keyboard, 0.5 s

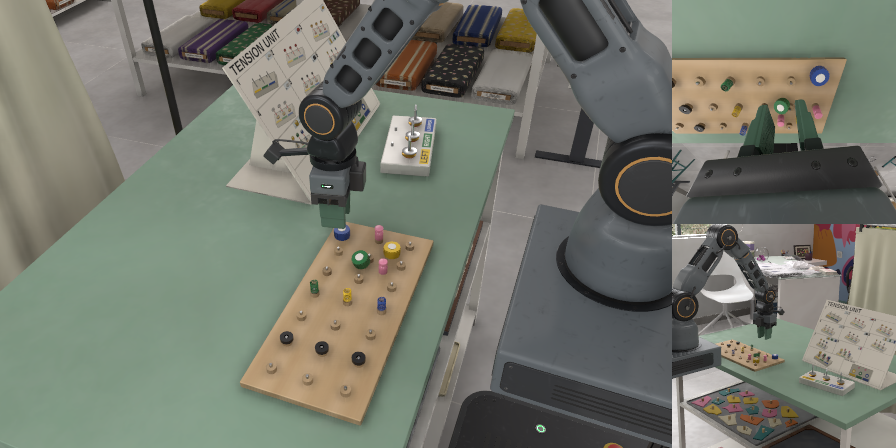R -25 590 751, 0 100 0, 19 0 98, 28. Base. Camera 701, -3 63 77, 100 4 0

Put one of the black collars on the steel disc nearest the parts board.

> a43 f15 s103
